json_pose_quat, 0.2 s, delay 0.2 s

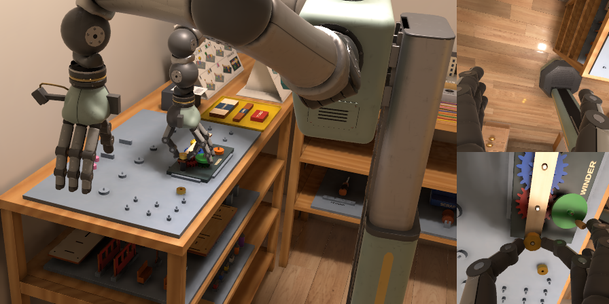R 441 -189 78, -2 0 -100, -100 -10 2, 18, tips 0 -19 144, 23 79 145, 0 17 146, -23 79 145. L 447 393 326, 0 0 -100, 0 -100 0, 126, tips 0 76 145, 23 -74 147, 0 -74 147, -23 -74 147. Base. Camera 49 1258 806, 16 -89 -43, -98 -21 6
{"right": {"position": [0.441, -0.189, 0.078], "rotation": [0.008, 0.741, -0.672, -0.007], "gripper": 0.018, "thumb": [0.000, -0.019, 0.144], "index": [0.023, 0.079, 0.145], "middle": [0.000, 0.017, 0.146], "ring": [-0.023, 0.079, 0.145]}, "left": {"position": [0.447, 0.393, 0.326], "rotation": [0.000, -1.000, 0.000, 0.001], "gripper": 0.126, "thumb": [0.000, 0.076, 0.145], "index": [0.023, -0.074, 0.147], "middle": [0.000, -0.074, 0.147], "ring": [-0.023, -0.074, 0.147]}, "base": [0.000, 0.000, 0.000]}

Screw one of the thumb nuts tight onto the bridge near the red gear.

{"right": {"position": [0.441, -0.190, 0.079], "rotation": [0.008, 0.648, -0.762, -0.009], "gripper": 0.003, "thumb": [0.000, 0.004, 0.134], "middle": [0.000, -0.016, 0.129]}, "left": {"position": [0.447, 0.392, 0.326]}, "base": [0.000, 0.000, -0.001]}
